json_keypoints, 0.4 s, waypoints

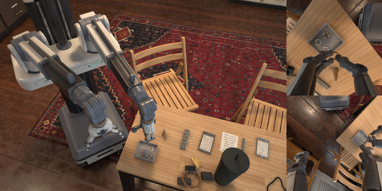R 666 -22 999, 0 0 -100, 0 100 0, 126, tips 0 -75 146, 12 74 147, -12 74 147. L 657 188 845, 3 0 -100, -100 2 -3, 3, tips 0 11 145, 12 -10 147, -12 -8 147. Camera 1141 -78 1851, -56 29 -78, 46 89 -1
{"right": {"points": [666.2, -22.1, 1119.3, 666.0, -94.9, 999.1, 665.9, 51.2, 999.4], "thumb": [0.0, -74.9, 145.6], "index": [11.5, 73.6, 146.7], "middle": [-11.5, 73.6, 146.8]}, "left": {"points": [653.9, 188.7, 964.7, 645.8, 188.5, 844.4, 668.7, 188.0, 845.0], "thumb": [0.0, 11.1, 145.4], "index": [11.5, -9.9, 147.3], "middle": [-11.5, -8.2, 146.7]}}

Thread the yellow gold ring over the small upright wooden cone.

{"right": {"points": [666.0, -21.3, 1118.9, 665.9, -94.2, 998.8, 665.9, 51.9, 999.0]}, "left": {"points": [646.6, 258.7, 968.0, 641.4, 258.7, 847.7, 661.4, 258.1, 848.5], "thumb": [0.0, 0.7, 141.1], "index": [11.5, 0.4, 142.8], "middle": [-11.5, -0.5, 143.1]}}
